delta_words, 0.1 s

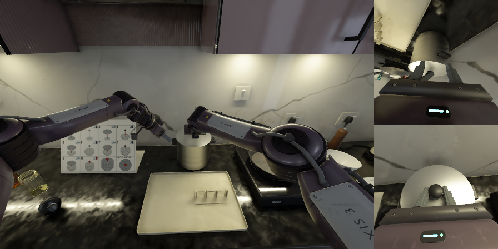R 40 422 638, -2 68 73, 100 0 3, 35. L -104 398 567, 49 80 33, -57 0 82, 54. Base. Head 6 30. Camera 1481, 0 50 87, 100 0 0

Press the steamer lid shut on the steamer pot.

R left 1 down 17 near 3 tipnear 1 close 10 L away 1 B500500500
